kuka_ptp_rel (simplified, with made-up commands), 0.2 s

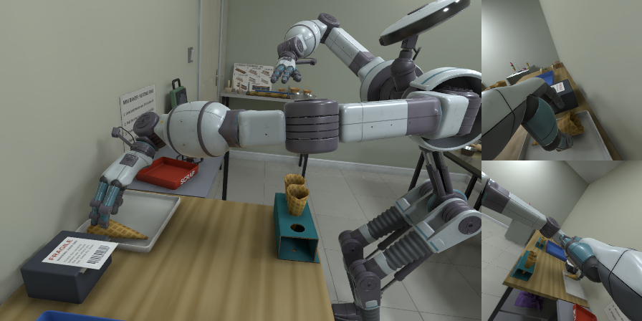R joints -13 131 54 130 141 -15 -30, 540 23 316, 10 39 -92, 22 89 40, 35, tips 72 128 92, 38 177 119, 6 190 126. L joints 119 32 -104 57 46 -93 126, 976 463 67, 23 27 -94, 7 -96 -26, 64, tips 21 -16 154, 30 -100 155, 6 -100 155. Torso joints 401. Base. Camera 626 1049 494, 4 -92 -39, -99 -7 7

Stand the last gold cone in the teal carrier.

R: PTP_REL {A1 0.05, A2 -0.02, A3 -0.03, A4 0.05, A5 -0.01, A6 0.02, A7 0.02}
L: PTP_REL {A1 -1.18, A2 -0.46, A3 0.21, A4 -1.57, A5 -0.64, A6 1.47, A7 -0.03}
L: GRIP(64.7)
